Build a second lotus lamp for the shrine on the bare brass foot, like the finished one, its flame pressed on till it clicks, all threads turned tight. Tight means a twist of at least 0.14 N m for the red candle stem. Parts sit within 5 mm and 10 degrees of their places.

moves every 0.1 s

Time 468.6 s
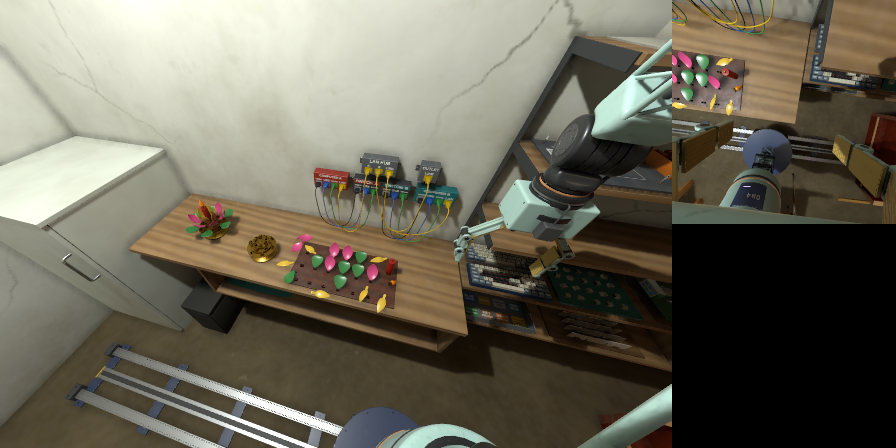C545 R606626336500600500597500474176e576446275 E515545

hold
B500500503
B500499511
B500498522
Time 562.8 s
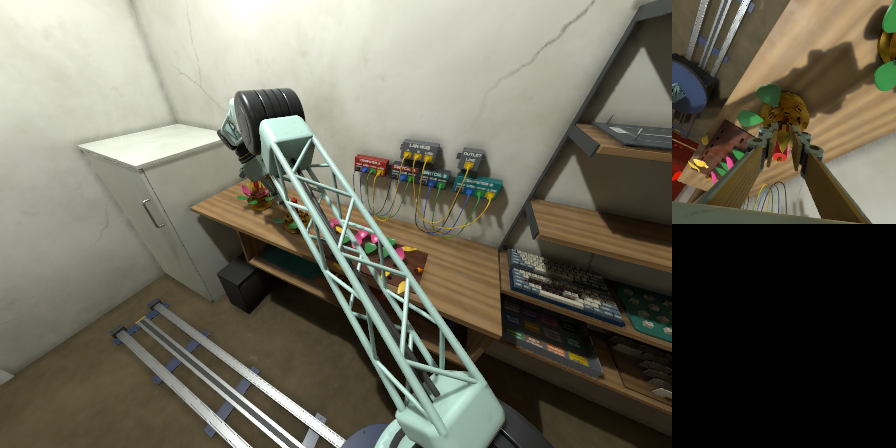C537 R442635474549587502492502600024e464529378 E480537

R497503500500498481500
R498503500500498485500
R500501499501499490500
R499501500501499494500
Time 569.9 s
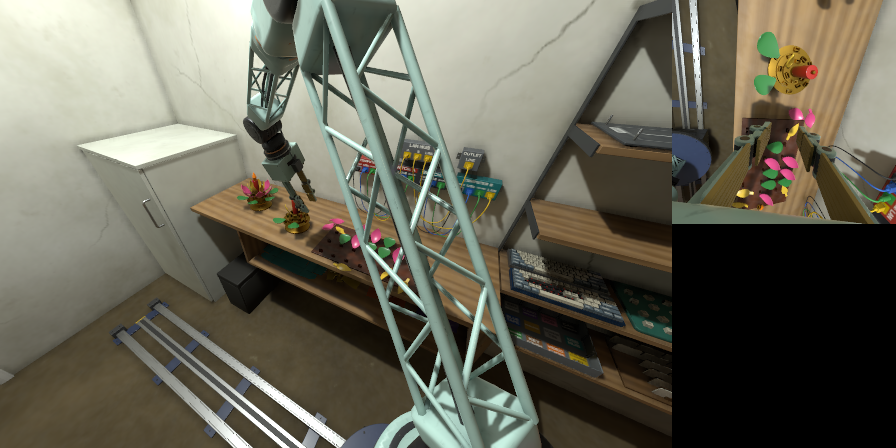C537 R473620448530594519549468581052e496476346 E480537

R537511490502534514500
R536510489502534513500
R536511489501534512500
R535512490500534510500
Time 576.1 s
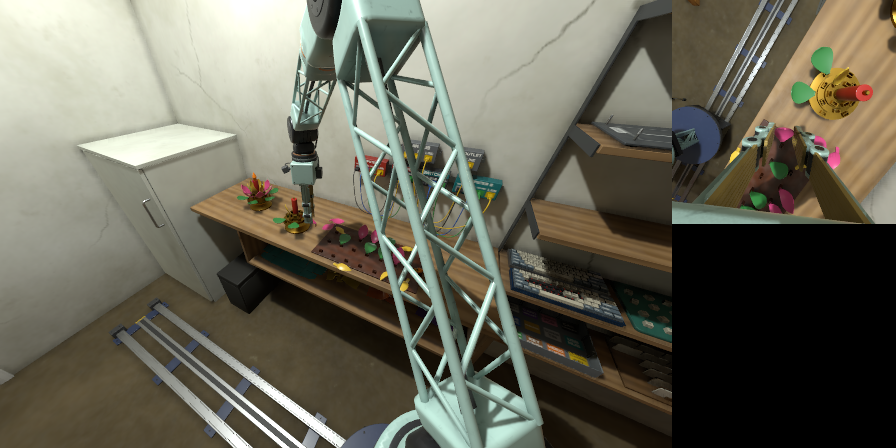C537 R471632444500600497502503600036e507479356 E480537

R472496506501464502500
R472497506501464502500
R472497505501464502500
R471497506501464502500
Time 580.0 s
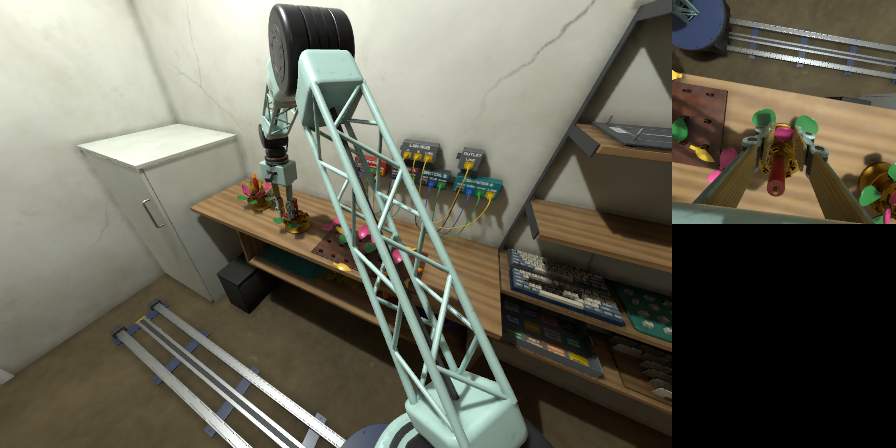C537 R444641460501600498411502546039e489499369 E480537

hold
hold
hold
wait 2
R500492501
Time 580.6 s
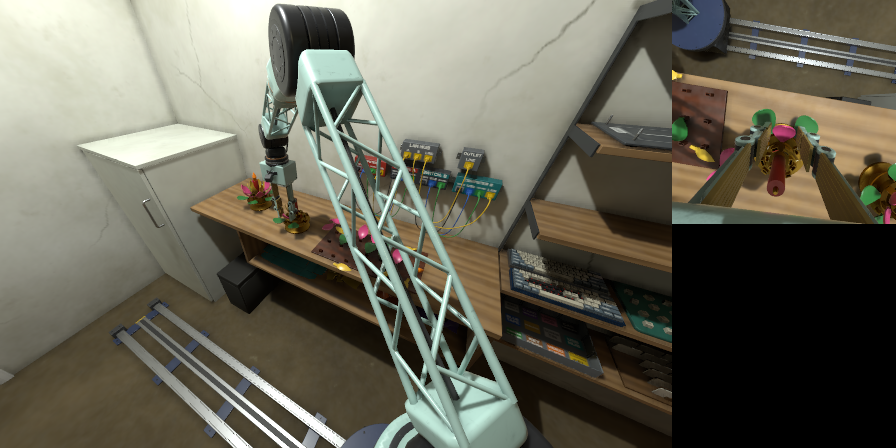C537 R444641460501600498411502546051e489499369 E480537

R499484501
R499475500
R500473499
R503473499500502500500
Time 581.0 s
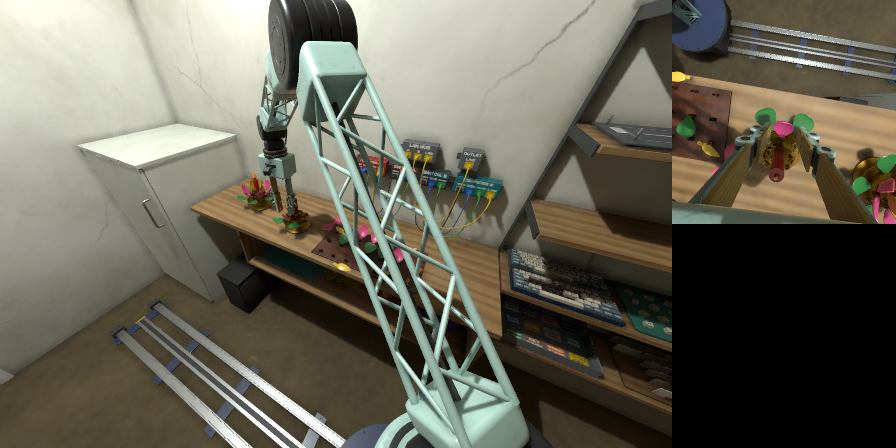C537 R444633461501600499411502546051e490496367 E480537

R507477499500505500500
R513483498499510500500
R519488496499514500500
R525493494499522499500
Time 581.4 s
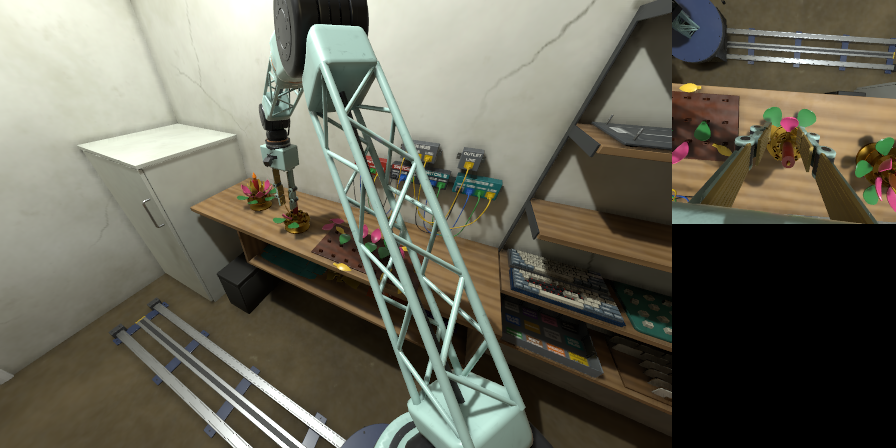C537 R448625460501600498416502554051e494491364 E480537

R529498492500530499500
R528502493500535499500
R527502493500537500507
R526505494499537499500
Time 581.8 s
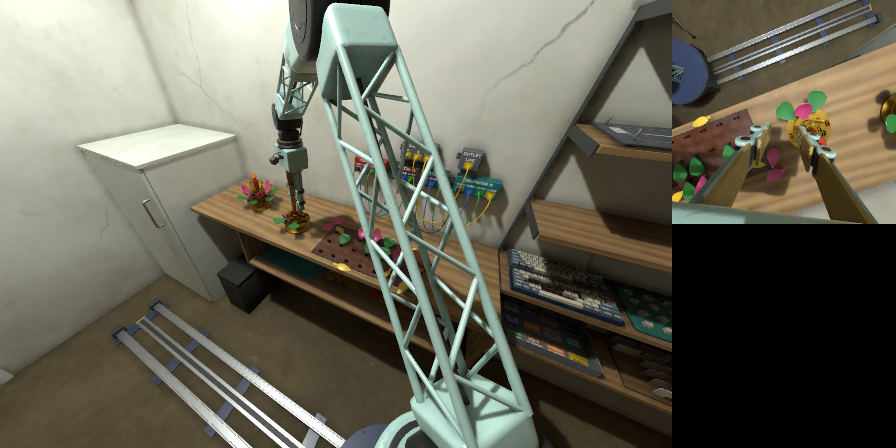C537 R460625457500600498453501588051e501486361 E480537

R526506493499538499500
R524507493499538499500
R525508493499537499500
R524508494499537499500
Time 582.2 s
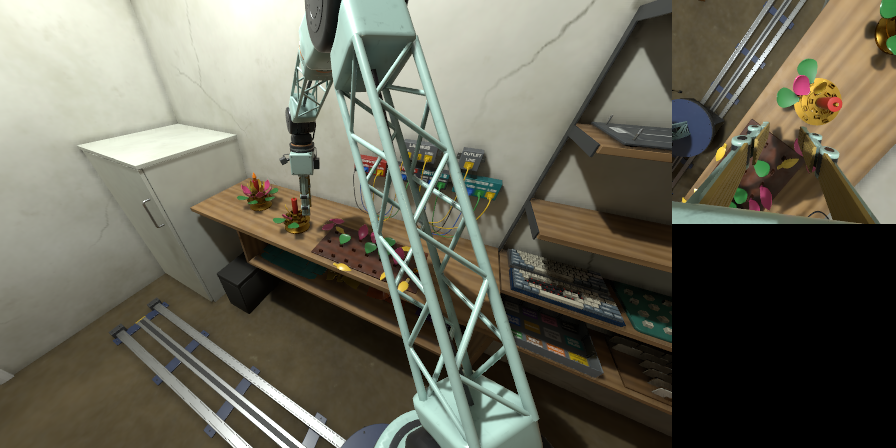C537 R470628454499600498505503600058e506483360 E480537

R524508494499537499500
R525508494499538499500
R524508494499538498500
R524508494499538498500
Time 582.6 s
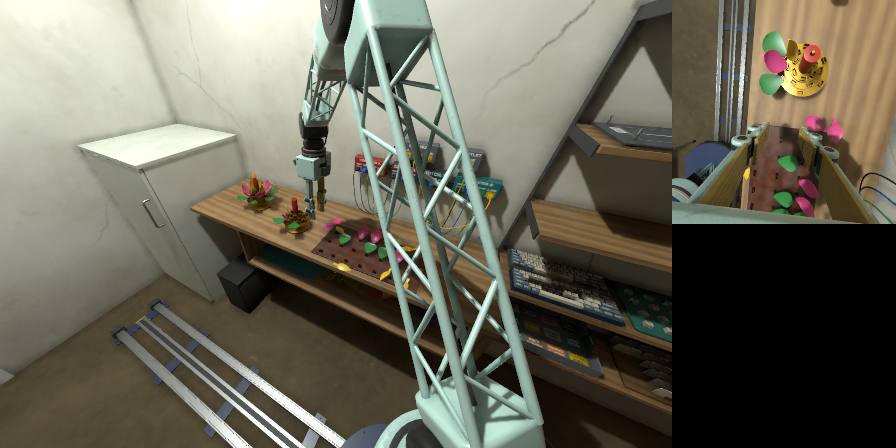C537 R481631451499600497556503583058e512481360 E480537

R524509494499537499500
R524509493499537499500
R524508493499538499500
R524509493499538498500
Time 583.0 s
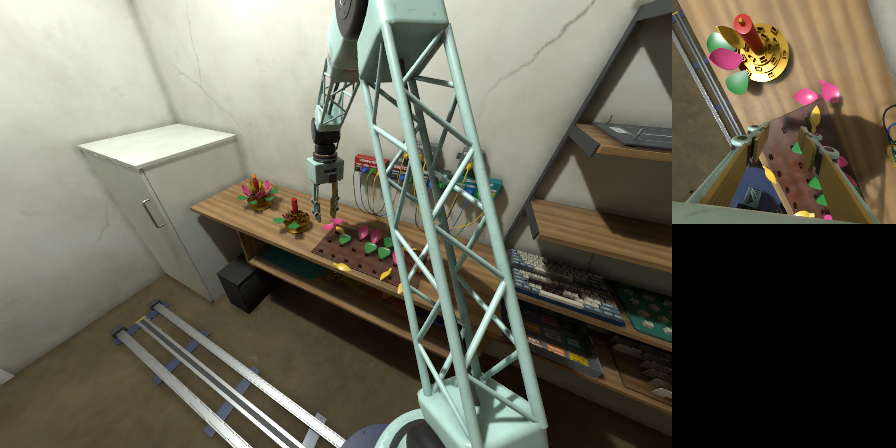C537 R490635448498600497591503541058e517479360 E480537

R524509494499537498500
R524510494499537498500
R525511494498537499500
R525515494499535499500
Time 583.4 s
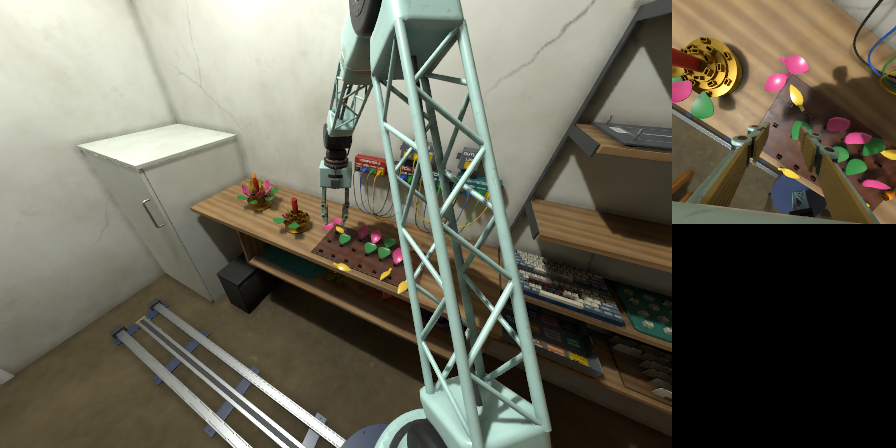C537 R500639446497600496599502489058e522479360 E480537

R526519493499532499500
R522523493499525498500
R519525495499516499500
R510522498500508499500
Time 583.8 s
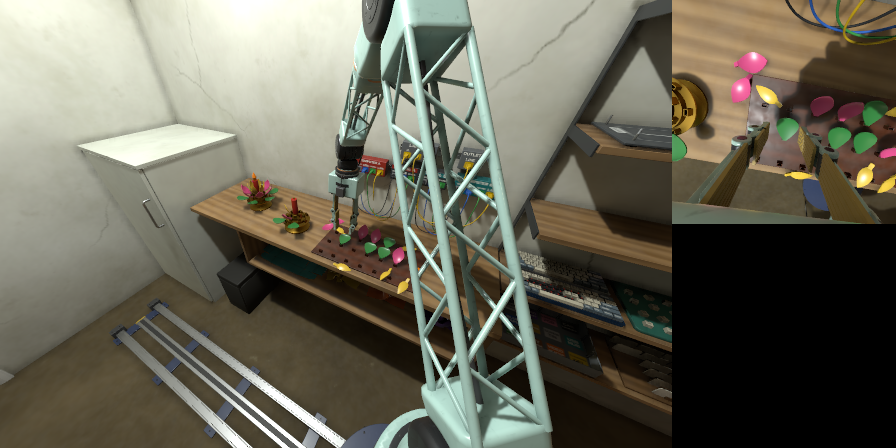C537 R510648443497600496589501454058e527481363 E480537

R504515499
R500508499500500499500
R500505500
hold
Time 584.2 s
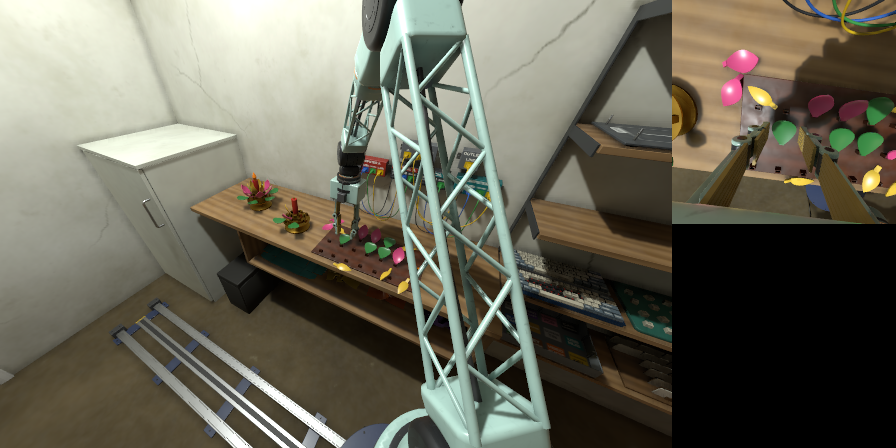C537 R511652443497600496587500451058e526483366 E480537

hold
hold
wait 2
R500502500
R500505500
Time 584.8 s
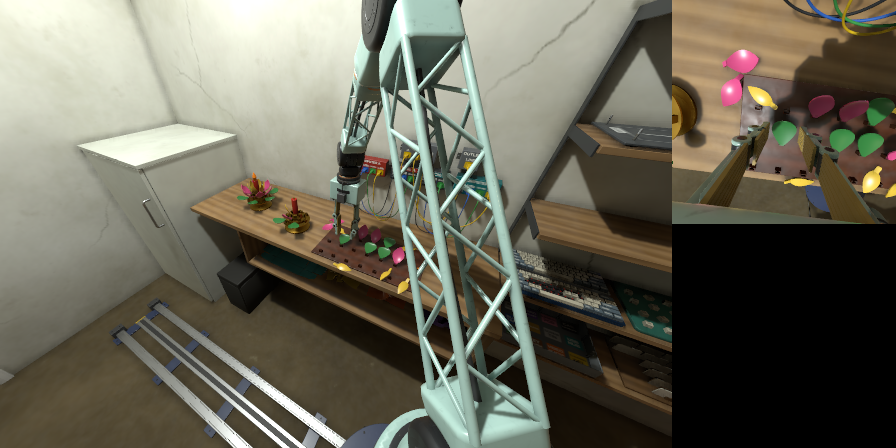C537 R511653443498600496588500452058e526483366 E480537

R500510500500499500500
R501513500
R500513500
R500510500
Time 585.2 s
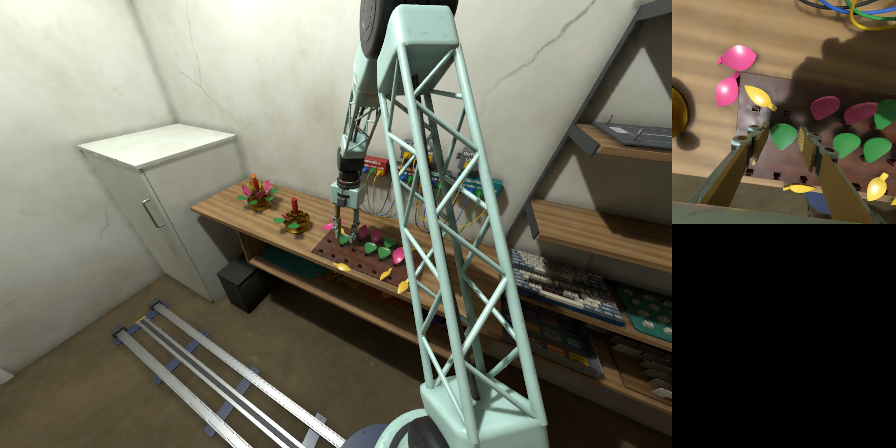C537 R511658443498600496588500452058e526485368 E480537

R500506500
hold
R500501500
R500500500500500500481
hold
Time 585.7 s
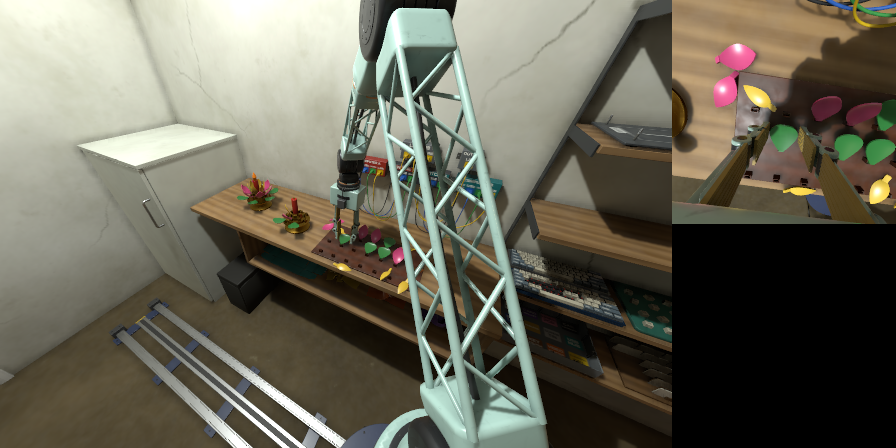C537 R511659443498600496588500452058e526486369 E480537

R500500500
hold
hold
hold
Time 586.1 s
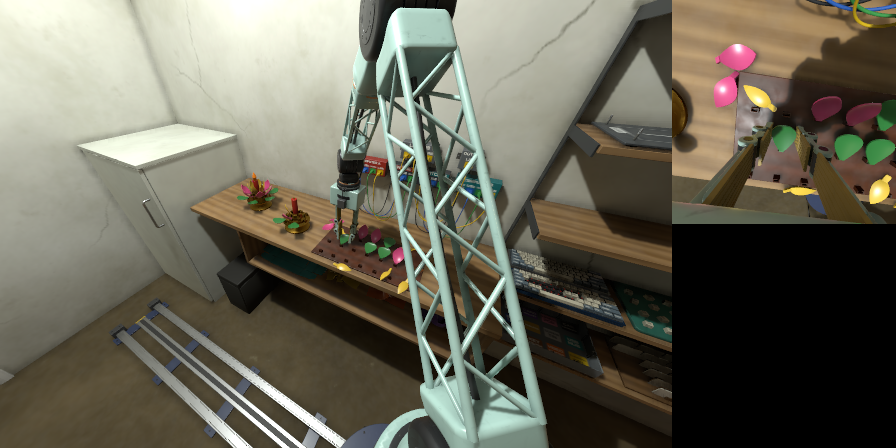C537 R511659443498600496588500452043e526486369 E480537

hold
hold
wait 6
R500499499
R500497499
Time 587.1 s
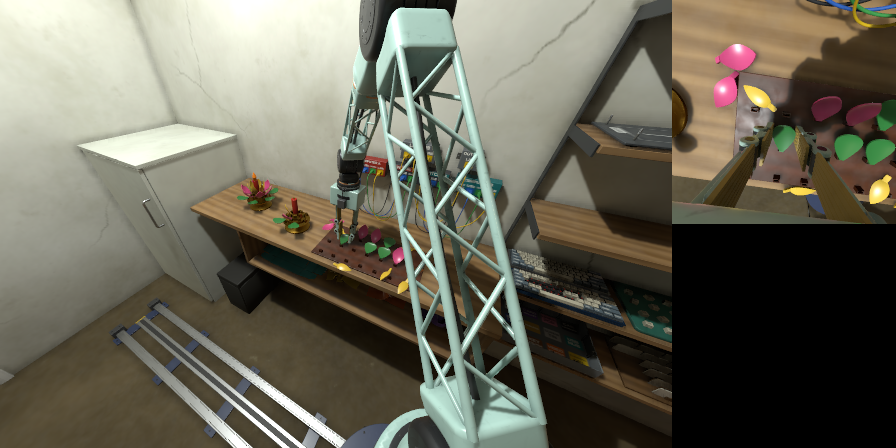C537 R511659443498600496588500452041e526486369 E480537

R500494499
R500492500
hold
hold
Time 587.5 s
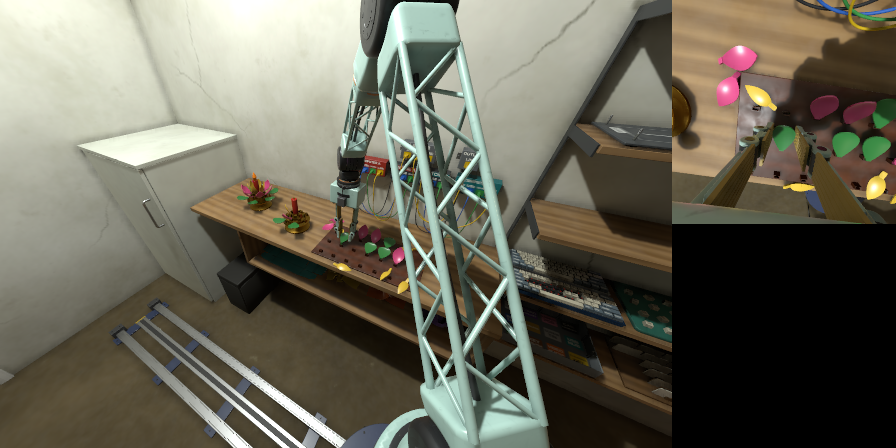C537 R511657443498600496588500452041e526485368 E480537

R500500500
hold
hold
hold
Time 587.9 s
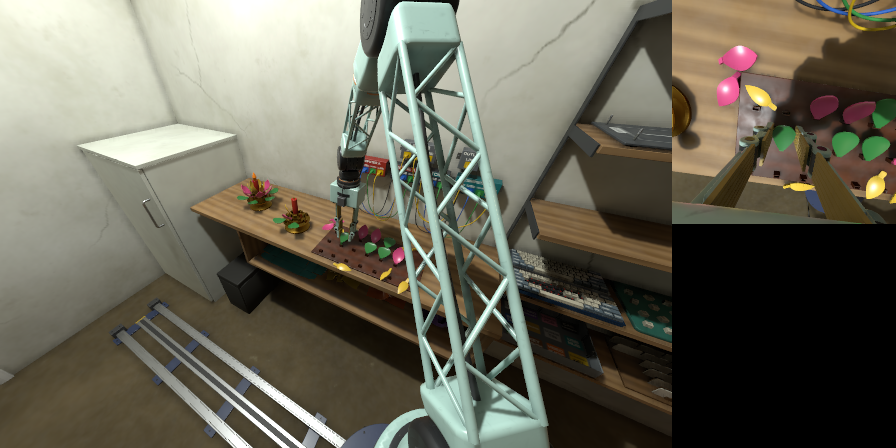C537 R511656443498600496588500452041e526485368 E480537

R500494500
R499486501
R496476502
R490471505500498500500
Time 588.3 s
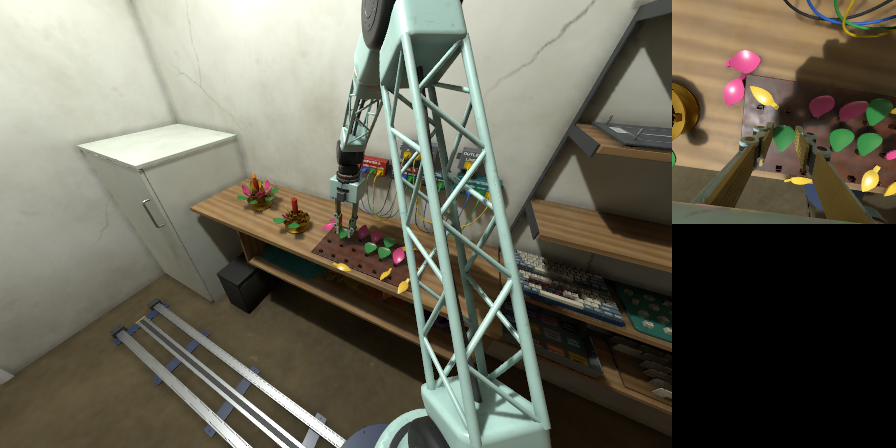C537 R510650443498600496588500452041e526482365 E480537

R479467511500494500500
R469465517501489500500
R459466522501483501500
R454467525501477501500
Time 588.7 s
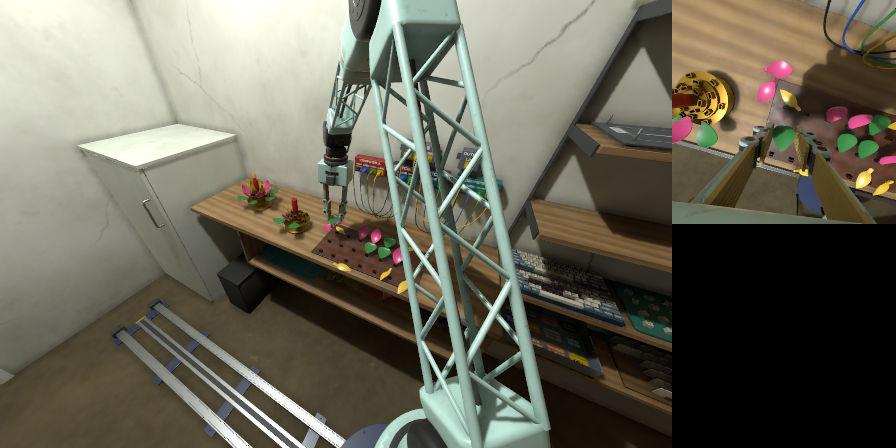C537 R496635451498600497595501470041e521480361 E480537

R450469527501473501500
R449470527502471502500
R450470527502471502500
R450470527502471502500
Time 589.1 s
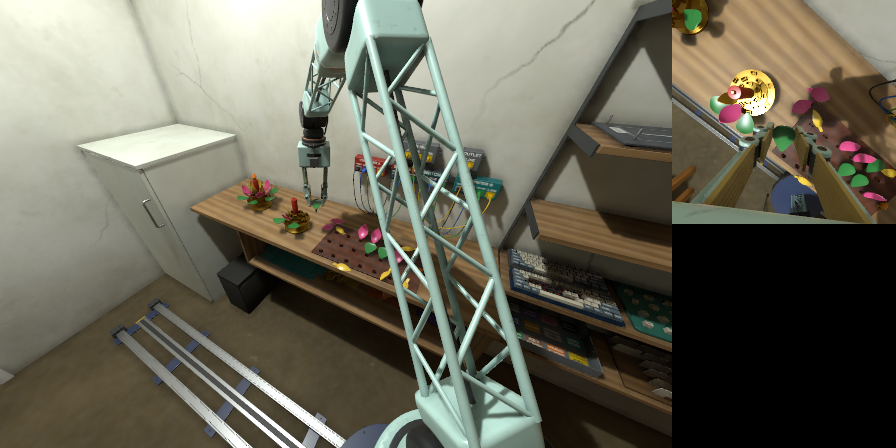C537 R476622462498600498600502510041e511484363 E480537

R451474526502473502500
R455478524502475502500
R457482523502476502500
R459486522502477502500
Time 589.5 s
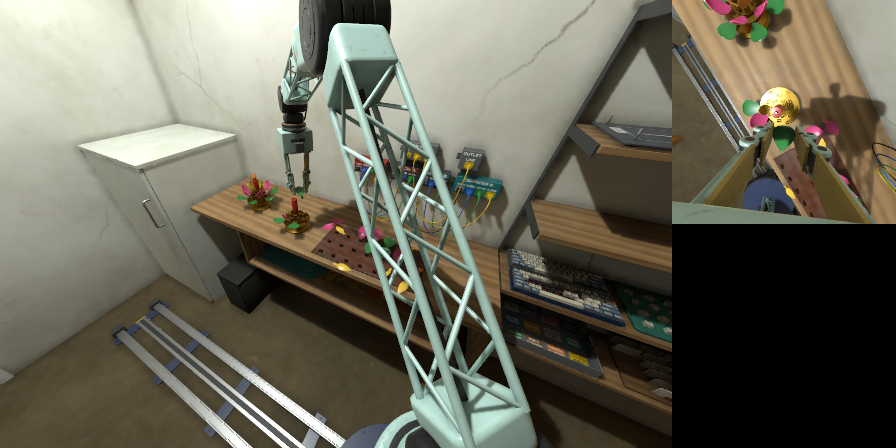C537 R458613471498600498590502544041e502491367 E480537

R461492521502480502500
R465497519502482502500
R469504517502484502500
R471509516502484502500
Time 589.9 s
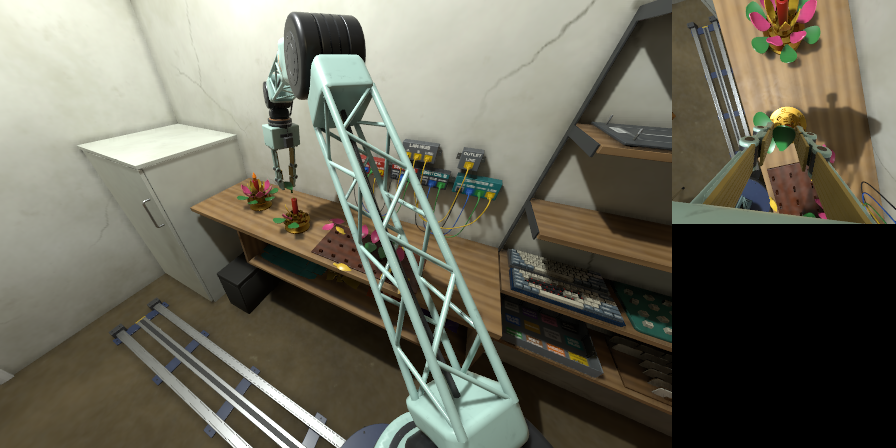C537 R445612479497600499576503565041e494500373 E480537

R474515514502485502500
R477520513502486501500
R481524510502487501500
R484530509502488501500
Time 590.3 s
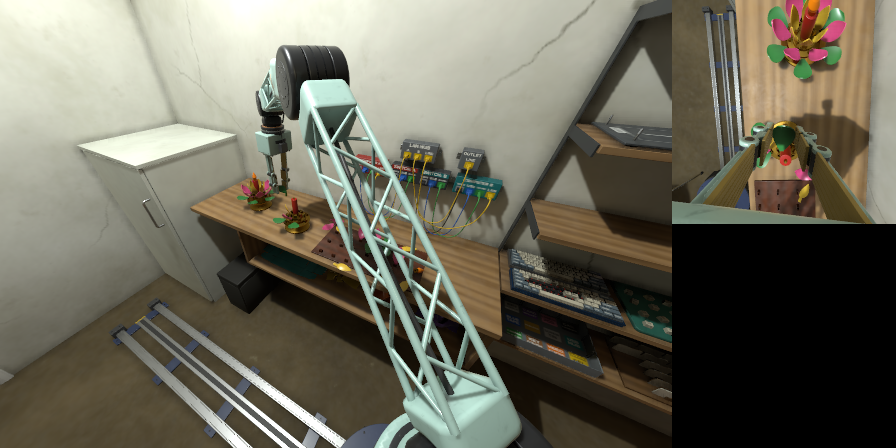C537 R436620484497600500561502579041e488510379 E480537

R488537507502489501500
R490543505502490501500
R494543503502493501500
R497538502501496501500
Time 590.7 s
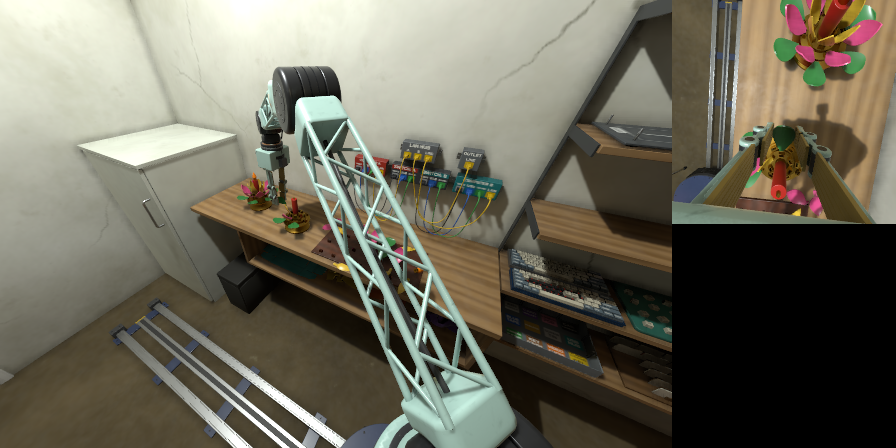C537 R432637485497600501551501586041e484518382 E480537

R499526501501498501500
R500518500
R501509500
R500505500
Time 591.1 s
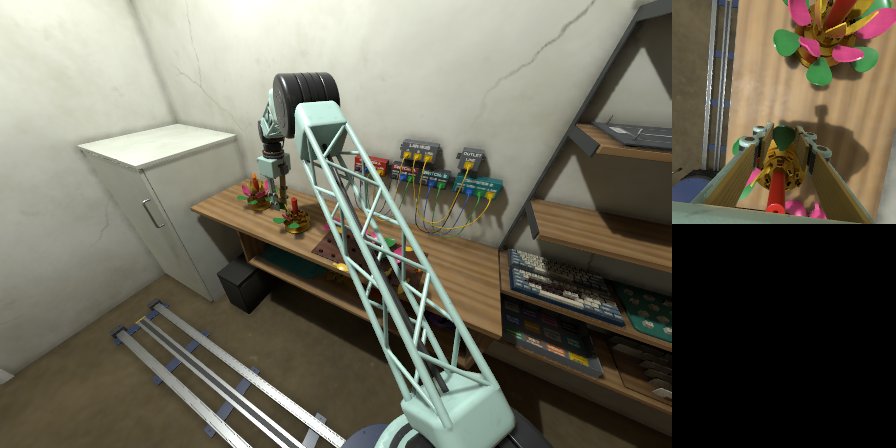C537 R432644486496600501550501587041e484521384 E480537

R500502500
hold
hold
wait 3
R500501500
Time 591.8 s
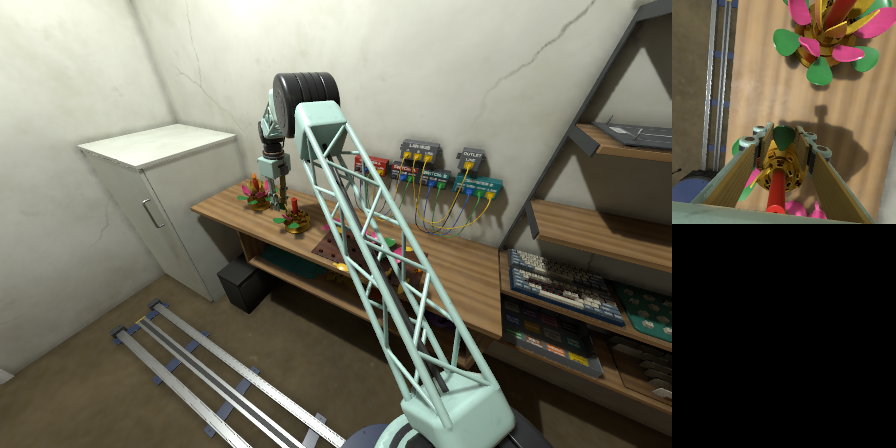C537 R432644486496600501550501587041e484520384 E480537

R500502500
R500504500
R500505500
R500506500
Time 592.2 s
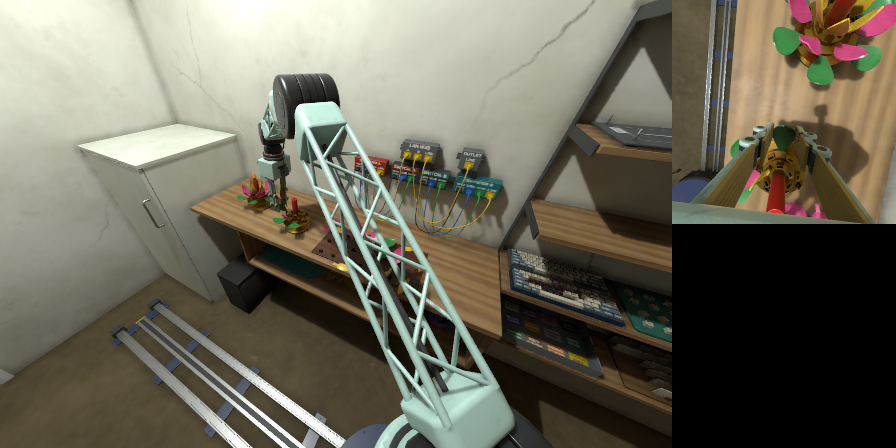C537 R432646486496600501550501587041e484521384 E480537

R500506500
R500506500
R500506500
R500506500
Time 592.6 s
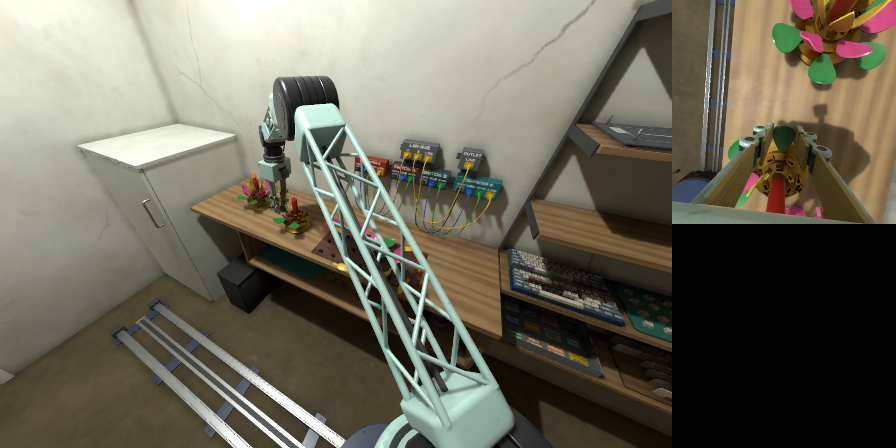C537 R432648486496600501550501587041e483522385 E480537

R500505500
hold
hold
hold
R500500500500500500515
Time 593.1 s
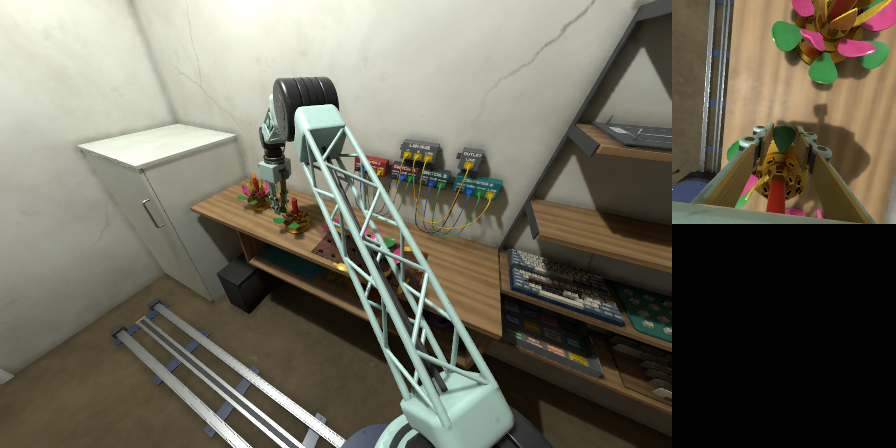C537 R432649486496600501550501587041e483522385 E480537

hold
hold
hold
hold
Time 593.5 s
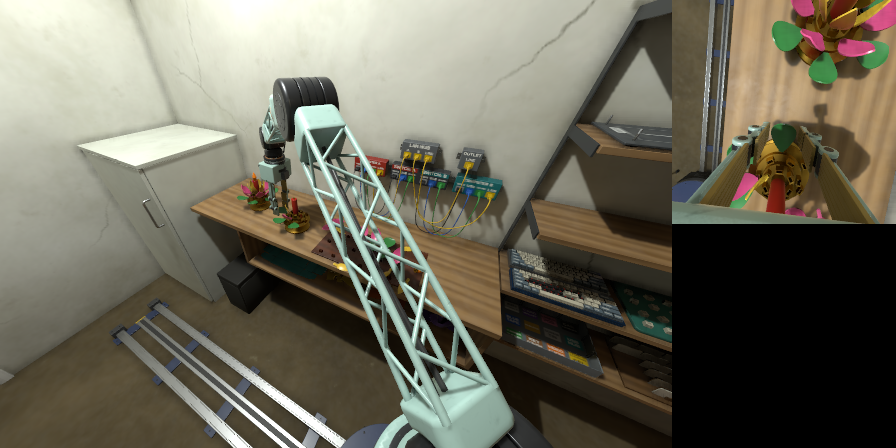C537 R432649486496600501550501587056e483522385 E480537

hold
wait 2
R501493500
R501485500
R502475499
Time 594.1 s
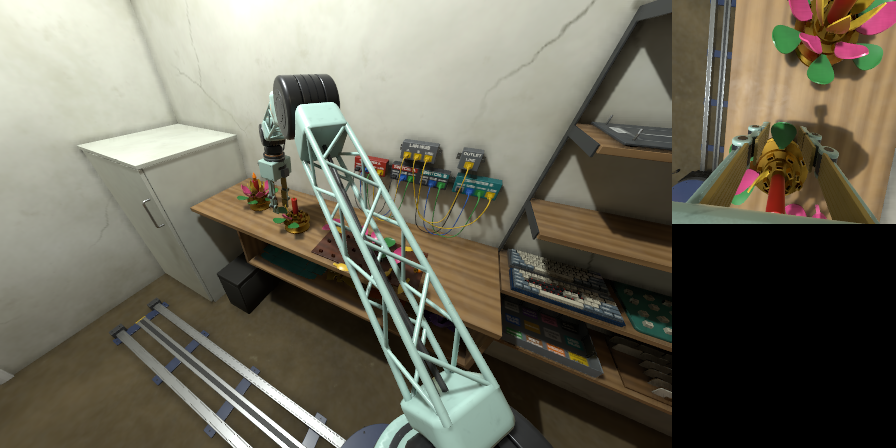C537 R432645486496600501550501587056e484521384 E480537

R502470498
R505467497500501500500
R507468496500503500500
R512469493499505500500
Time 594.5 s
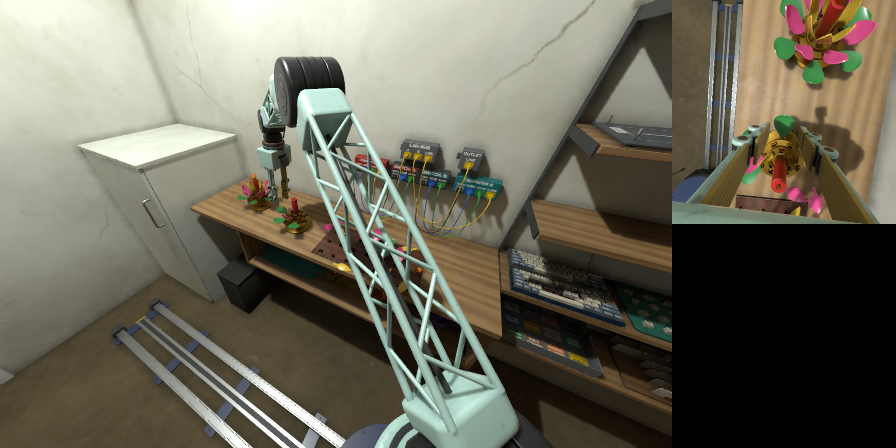C537 R435632484495600502552501585056e486514381 E480537

R515472491499506500500
R519476489499507500500
R521480486499509499500
R525485484498510499500
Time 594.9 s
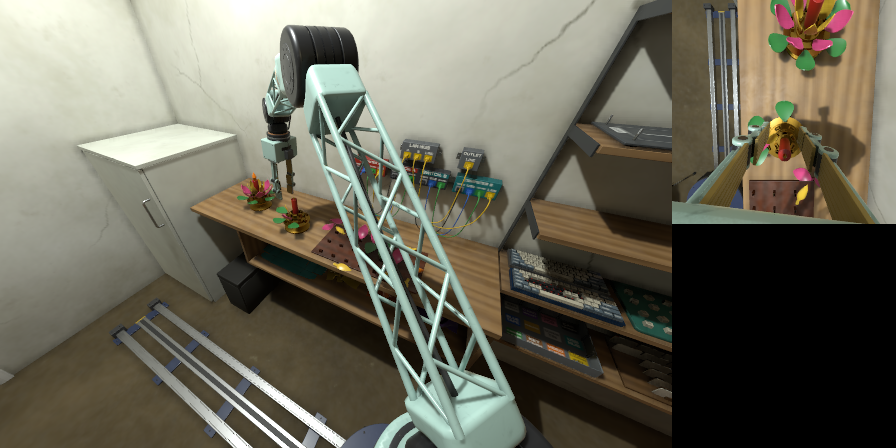C537 R443623479496600502561501579056e491504375 E480537

R528488482498512499500
R533492480498514499500
R535495478498516499496
R539499476498518499500
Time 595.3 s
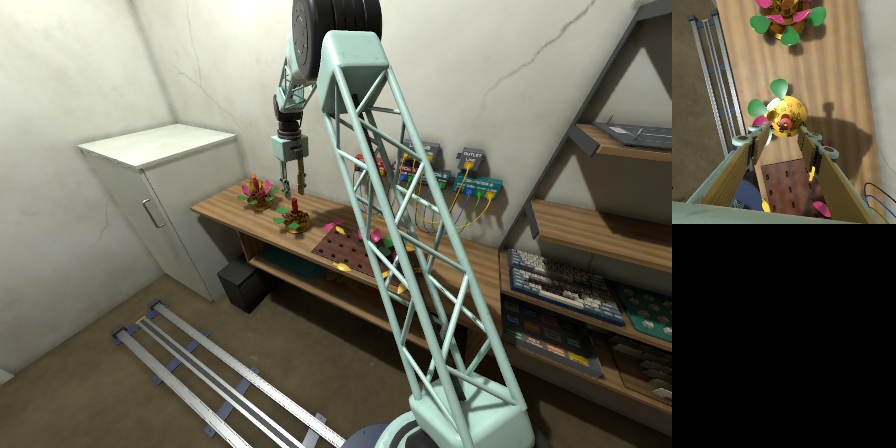C537 R456620471496600502577502564056e499493368 E480537

R542502474497520499500
R544505472497520499500
R544508472497520499500
R546511472497521498500
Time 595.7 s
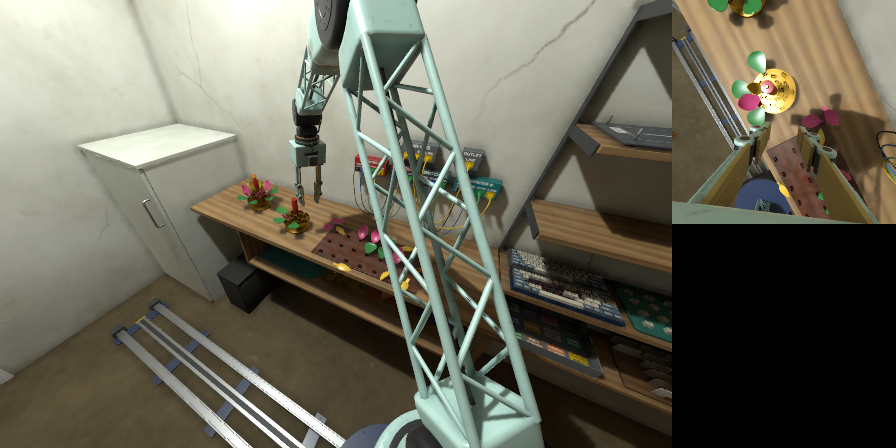C537 R474622459496600501592503539052e509483361 E480537

R548513471497523498500
R549515470497523498500
R549515469497523498500
R550516469497523498500
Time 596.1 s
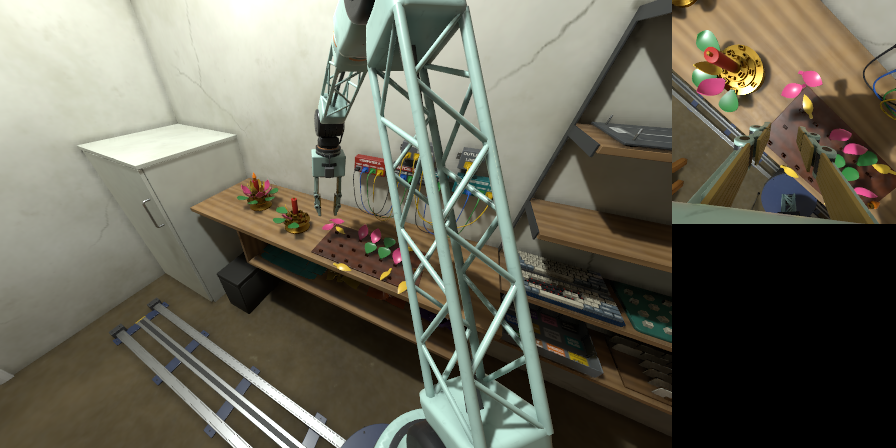C537 R494629447497600499600503507052e519476355 E480537

R550517469497524498500
R550516469498524498500
R550516469497523497500
R550517469497520497500
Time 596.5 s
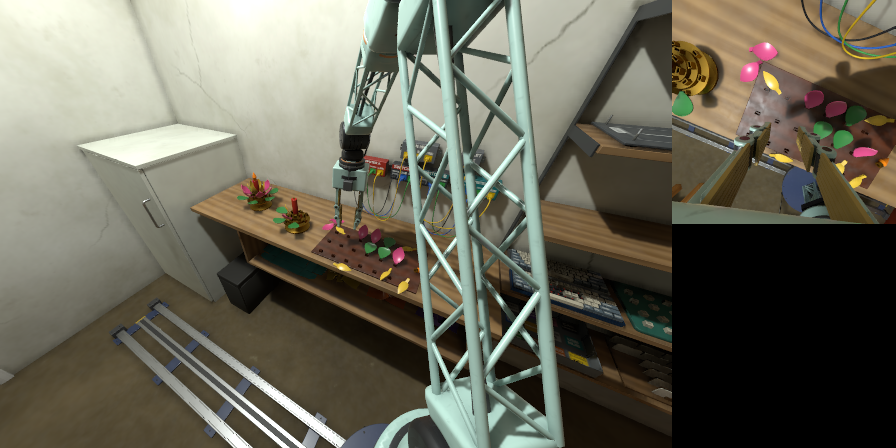C536 R514635434497600498596502473052e529471351 E480537

R547519471498517498500
R542521474498513498500
R535522478498508498500
R524525485498504498500
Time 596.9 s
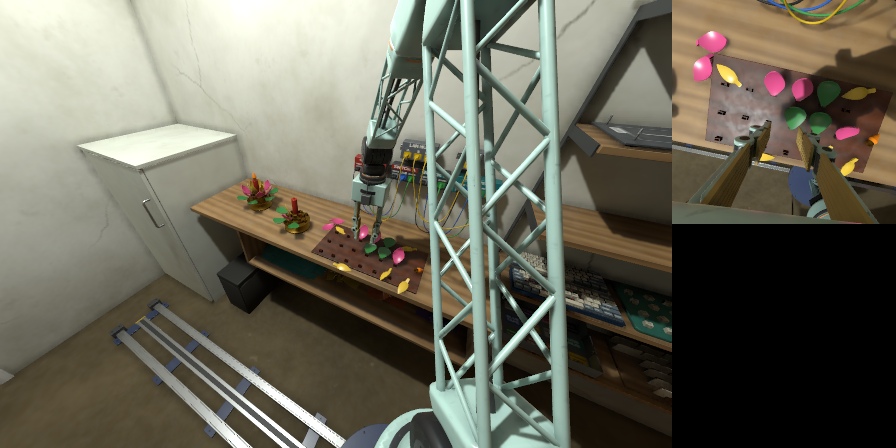C537 R531644423497600497590501457052e538469350 E480537

R516525490499502498500
R508520496
R503514498
R499507500
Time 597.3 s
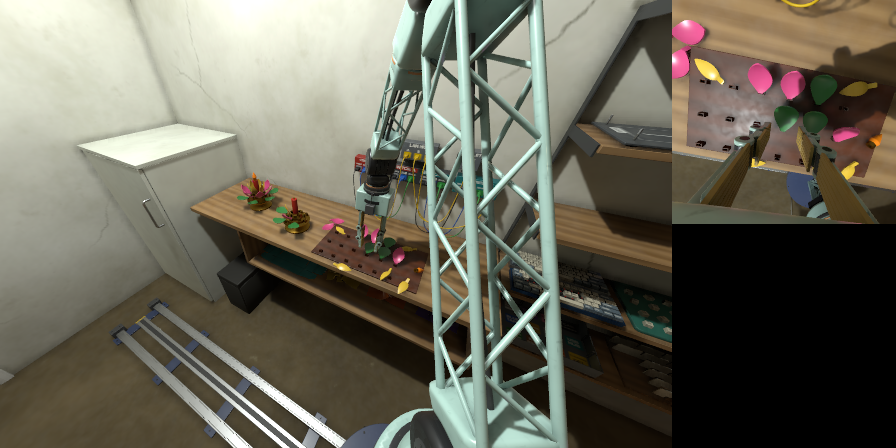C537 R534652421498600496590500456052e539472354 E480537

R499504501
hold
hold
R500500500
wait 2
R500502500500501500500
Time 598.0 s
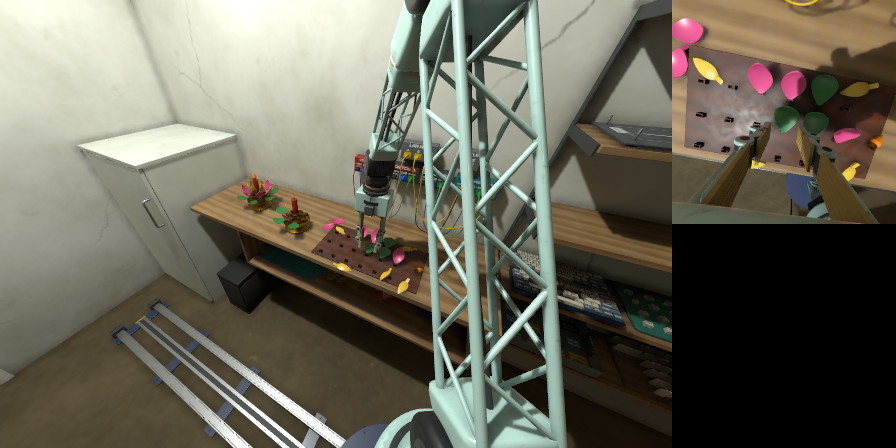C537 R534653421499600496590499456052e539473355 E480537

R499505499499502500500
R499510499
R500513500
R500513500
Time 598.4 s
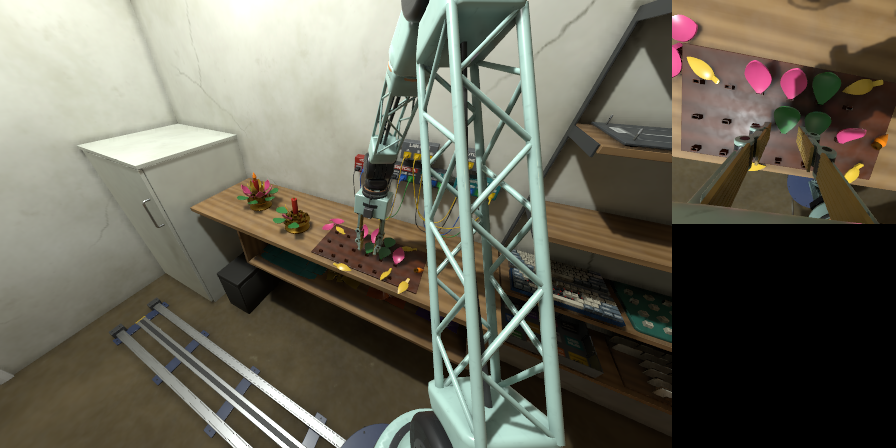C537 R533655421499600495589499455052e539475358 E480537

R500509500
R500505500
R500503500
R501502502
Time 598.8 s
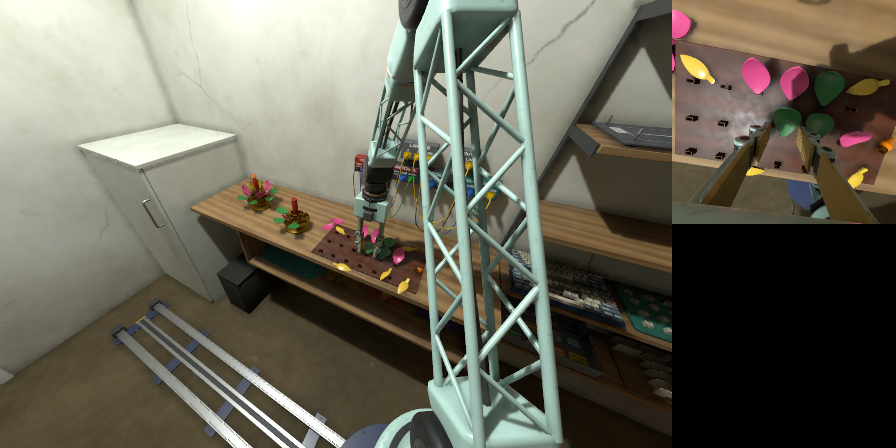C537 R534659421499600495589499455052e538477359 E480537

R502501503
R503500505
R502500504
R501500504
